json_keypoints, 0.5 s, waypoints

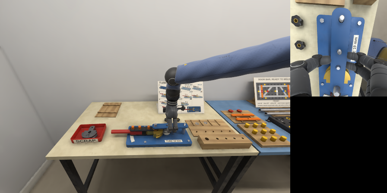R 721 10 84, 1 -2 -100, -96 -28 0, 36, tips 0 -30 159, 15 29 160, -15 29 160. Base. Camera 146 21 584, 86 23 -45, 26 -97 0
{"arm": {"points": [719.7, 12.9, 203.6, 747.8, 17.9, 83.7, 693.7, 2.1, 83.6], "thumb": [0.0, -30.0, 158.7], "index": [15.2, 28.8, 160.1], "middle": [-15.2, 28.9, 159.8]}, "base": [0.0, 0.0, 0.000]}

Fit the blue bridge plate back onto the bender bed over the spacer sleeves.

{"arm": {"points": [719.1, 13.3, 195.2, 740.1, 16.2, 75.3, 700.4, 4.5, 75.2], "thumb": [0.0, -18.2, 153.2], "index": [15.2, 18.9, 156.1], "middle": [-15.2, 19.4, 156.6]}}
